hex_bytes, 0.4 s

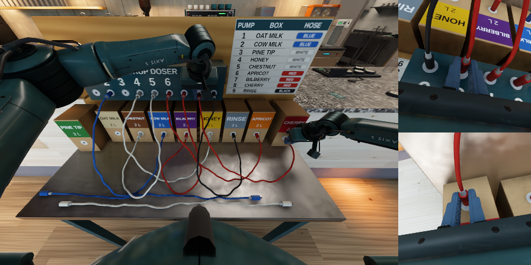R 415 434 431, 1 87 49, -100 1 0, 14. L 0 229 474, 0 85 52, -100 0 -1, 14. Base. Head 0 41. Camera 1301, 0 66 75, 100 0 0

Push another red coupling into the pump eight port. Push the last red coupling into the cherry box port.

6F47F789A800800800FFF77A807856800800800FF37FB8017FD800800
